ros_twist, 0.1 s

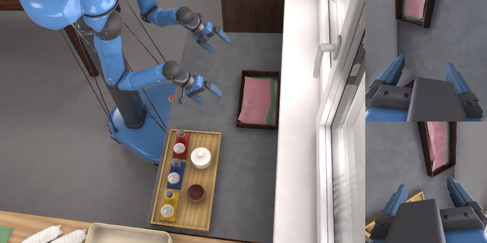R 421 -247 144, 62 0 -79, 79 -1 62, 92. L 424 52 144, 61 -1 -79, -79 0 -61, 94. Base. Camera 645 -1162 1479, -20 50 -84, 98 16 -14

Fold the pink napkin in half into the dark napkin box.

right_twist: {linear: {x: 0.000, y: 0.000, z: 0.000}, angular: {x: 0.00, y: 0.00, z: 0.00}}
right_gripper: {position: 0.092}
left_twist: {linear: {x: -0.010, y: 0.010, z: 0.004}, angular: {x: 0.00, y: 0.00, z: 0.00}}
left_gripper: {position: 0.094}
cmd_vel: {linear: {x: 0.000, y: 0.000}, angular: {z: 0.00}}
